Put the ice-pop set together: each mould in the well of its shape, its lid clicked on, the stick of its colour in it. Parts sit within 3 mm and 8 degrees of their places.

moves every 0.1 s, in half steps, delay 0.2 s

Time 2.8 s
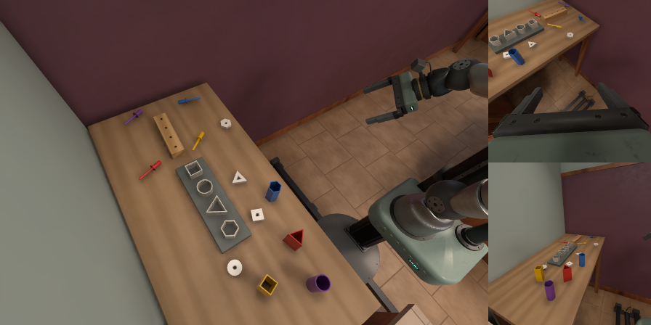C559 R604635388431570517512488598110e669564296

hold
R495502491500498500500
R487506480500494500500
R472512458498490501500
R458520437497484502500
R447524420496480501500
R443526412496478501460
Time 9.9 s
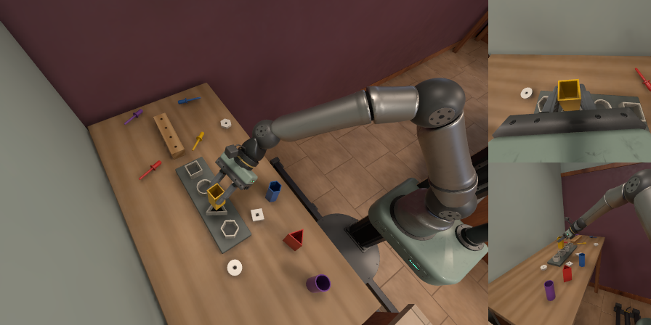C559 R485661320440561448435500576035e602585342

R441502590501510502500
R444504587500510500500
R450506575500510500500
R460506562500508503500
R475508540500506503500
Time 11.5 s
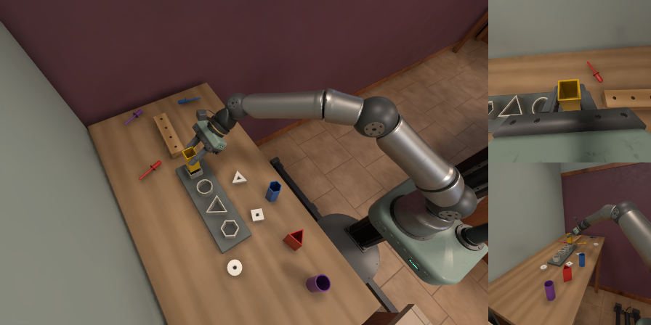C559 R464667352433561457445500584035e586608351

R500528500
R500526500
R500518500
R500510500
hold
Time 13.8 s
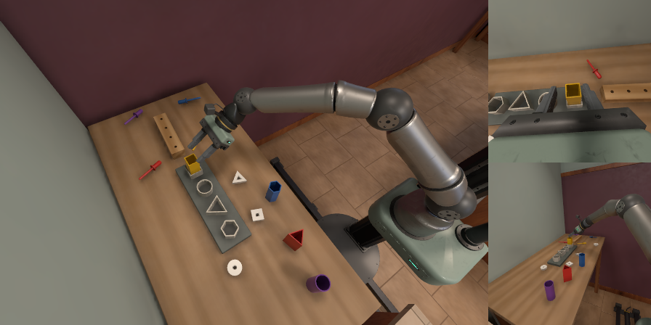C559 R471662354433561458447500585050e593599351

R605500471500514497500
R605500471500514497500
R603502470502514496500
R603502470502512496500e582450471
R603502470500512497500
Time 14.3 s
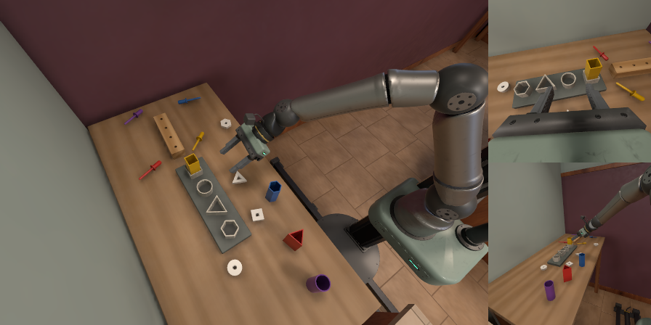C559 R498661347429562467458500591063e615578346

R603502472500514497500
R600506469500512497500
R596514470500512497500
R574528477500510497500
R550540486499506498500
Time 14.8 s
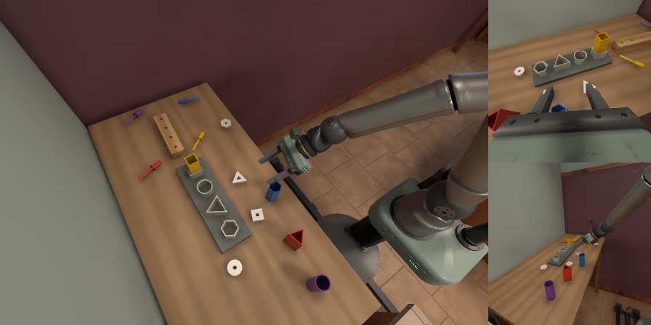C559 R527662339427564478471500596063e637566335

R523540494
R508530497
R500518497502500499500
R498504501
hold
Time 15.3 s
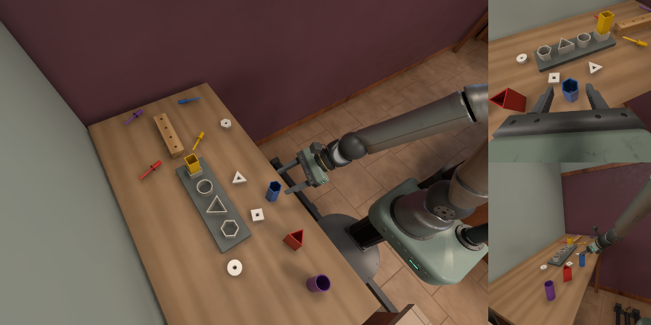C559 R539670335426565482476500597063e641564331

hold
hold
hold
R494508499
R488518497
R483528495
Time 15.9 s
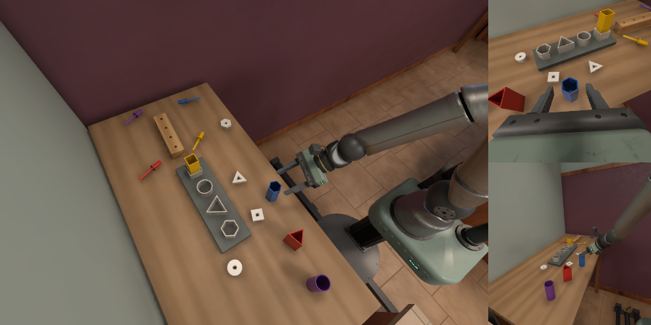C559 R539671335426565482476500597063e641565331

R481532495498502501500
R479534496
R481532495
R483524495
R489516499500502500500
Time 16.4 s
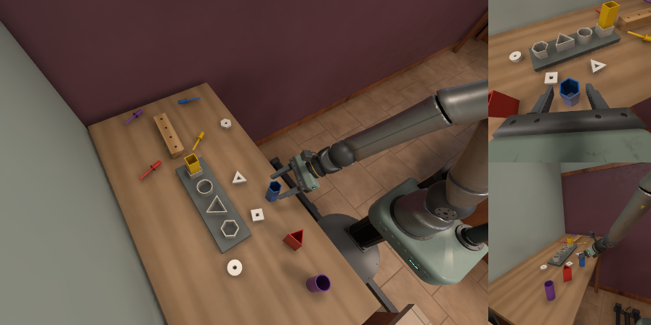C559 R535678334426565482477500597063e632568336

R494508499
hold
hold
R502500499500500500470
hold
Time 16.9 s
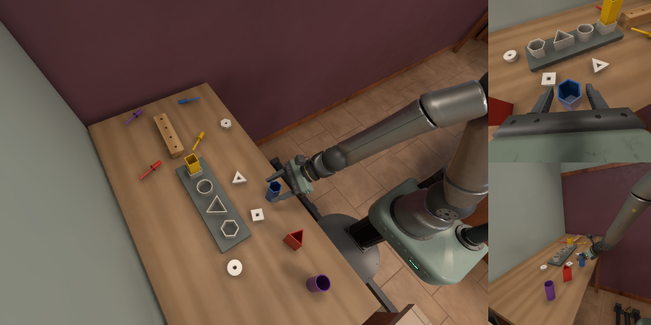C559 R532682334426565483478500598063e627570337

R500500500
hold
hold
R500500500500500500492
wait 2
R500486500
R496470498
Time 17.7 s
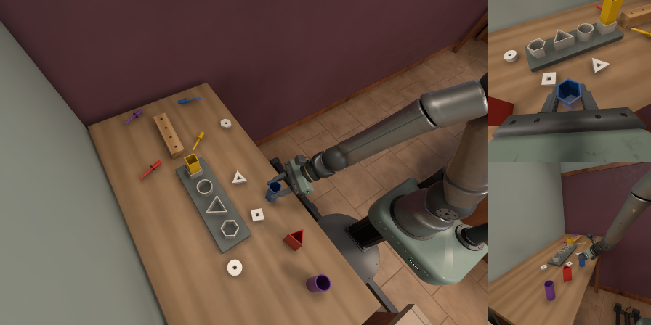C559 R532682333426565483478500598038e627570337

R483458485500502500500
R466454470500504500500
R444458452500508500500
R429466442500512500500
R424472435500512500500
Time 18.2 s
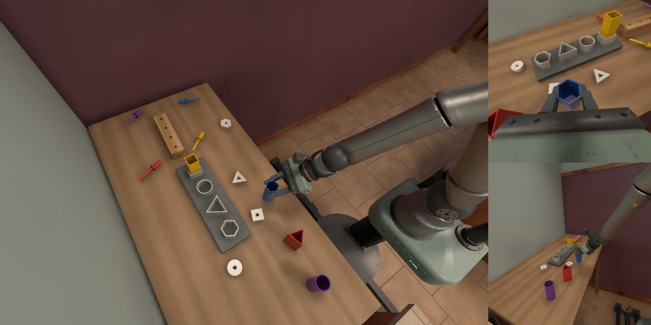C559 R528674330426565484479500598038e631568334

R425470434500510500500
R425468434500510500500
R428472437500512500500
R438478444501510502500
R451486457501508502500
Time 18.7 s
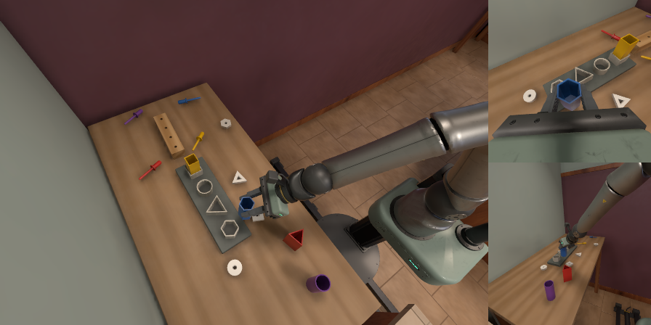C559 R506665311425565492491501600038e622570321

R470498475
R486508488
R495508497
hold
hold
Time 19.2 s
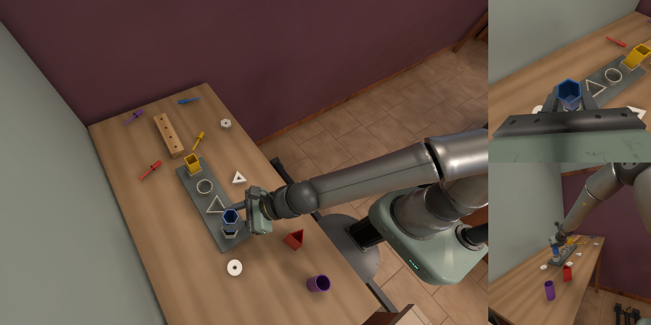C559 R496664302424565497496500600038e615574309

hold
R500510500
R500518500
R498524501500502500500
R500526503
R500530500
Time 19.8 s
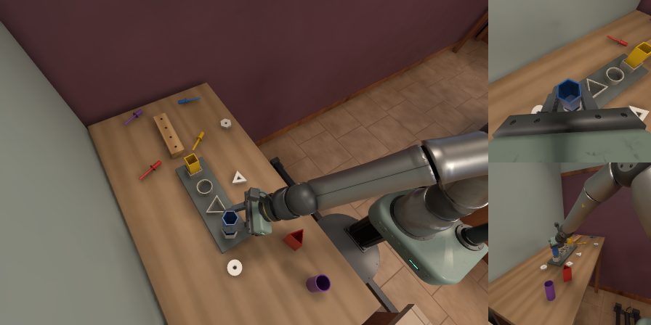C559 R496666302424565496495500600038e614574308

R500532500e486512476
R500530500e487512474
R502526499e488512479
R501520502e492510483
R500512500e494506489
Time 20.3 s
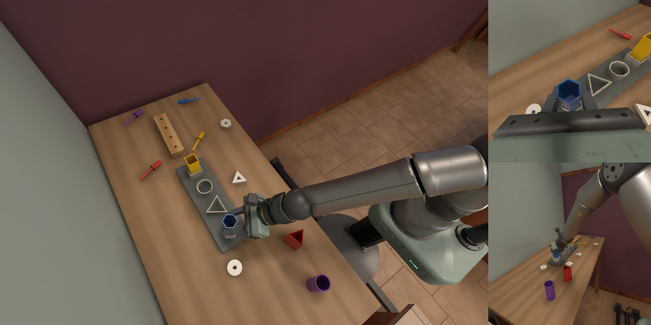C559 R496674302424565497496500600038e610578302

Re496502495
hold
hold
R500500500500500500515
hold
